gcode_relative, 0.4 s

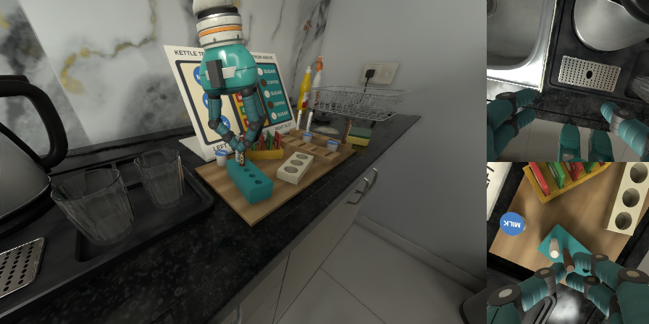R 405 -222 96, -6 -13 -99, -83 -54 12, 1, tips 0 -10 146, 12 13 147, -12 5 145. L 410 207 219, 1 -1 -100, 19 -98 1, 70, tips 0 44 146, 12 -42 147, -12 -42 147. Base. Head -38 30. Camera 179 -56 215, 68 -53 -50, -62 -79 0

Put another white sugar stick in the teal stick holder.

T1 G91 G1 X0.0 Y-0.1 Z10.9 A0.0 B0.0 C0.0 S29.8
T1 M100 (thumb) 0.0 -14.8 0.1
T1 M100 (index) 0.0 13.8 -0.1
T1 M100 (middle) 0.0 17.6 0.9
T2 G91 G1 X0.0 Y0.0 Z0.0 A0.0 B0.0 C0.0 S70.2
